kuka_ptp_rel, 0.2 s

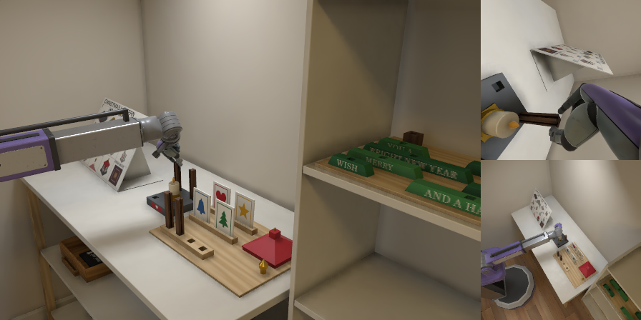R joints -6 93 215 45 -74 -118, 798 217 942, 52 18 -83, -31 95 1, 12, tips 15 26 122, 15 69 123, 7 36 86, -9 32 79, -18 32 70. Torso joints 578. Base. Camera 371 -1199 1494, 41 84 -35, 90 -43 1

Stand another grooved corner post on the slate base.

PTP_REL {A1 0.57, A2 1.29, A3 -20.6, A4 -1.88, A5 2.99, A6 5.12}
GRIP(14.8)
SET_thumb({thumb_x 0.1, thumb_y -1.1, thumb_z 0.0})
SET_index({index_x 0.0, index_y 1.0, index_z 0.0})
